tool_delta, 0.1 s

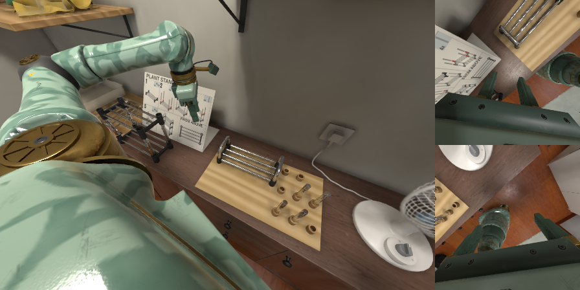R 433 328 -123, -1 100 0, 56 0 -83, 110. L -76 308 419, 12 99 5, 4 4 -100, 43. Base. Head 46 49. Camera 1380, 0 75 66, 100 0 0

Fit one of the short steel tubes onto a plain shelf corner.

R500500500 L551524510501502487500 B500500500
